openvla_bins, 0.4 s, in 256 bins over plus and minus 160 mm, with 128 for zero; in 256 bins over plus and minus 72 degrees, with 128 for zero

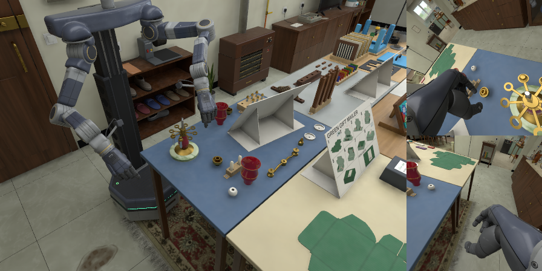R -271 147 1041, 32 56 77, 60 51 -62, 24, tips 15 19 124, 15 74 125, 7 44 74, -10 40 66, -21 39 59. L 7 -59 1219, 4 78 63, -28 -59 75, 13, tips 15 -27 124, 15 -66 126, 6 -44 72, -10 -40 66, -22 -39 59. Base. Camera 917, 0 -78 -63

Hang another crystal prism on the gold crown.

128 128 128 128 128 128 64 128 128 128 128 128 128 128 128 128 128 128 128 128 128 128 184 97 166 128 123 125 32 128 128 128 128 128 128 128 128 130 128 128 128 128 128 128 128 128 128
